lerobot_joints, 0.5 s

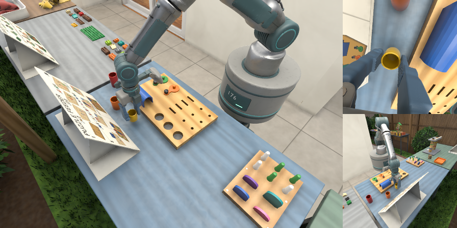R joints 21 50 88 0 43 -111, 606 -224 55, -1 1 -100, -100 1 1, 41. Torso joints 162. Base. Camera 853 294 729, -41 -47 -78, -76 65 1
{"j1.pos": 21.3, "j2.pos": 50.3, "j3.pos": 87.6, "j4.pos": 0.0, "j5.pos": 42.8, "j6.pos": -110.9, "grip.pos": 45, "t1.pos": 162.2, "forward.pos": 0.0, "left.pos": 0.0, "turn_left.pos": 0.0}

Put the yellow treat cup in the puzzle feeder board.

{"j1.pos": 12.6, "j2.pos": 38.0, "j3.pos": 105.6, "j4.pos": 1.0, "j5.pos": 37.1, "j6.pos": -103.0, "grip.pos": 39, "t1.pos": 162.3, "forward.pos": 0.0, "left.pos": 0.2, "turn_left.pos": 0.0}
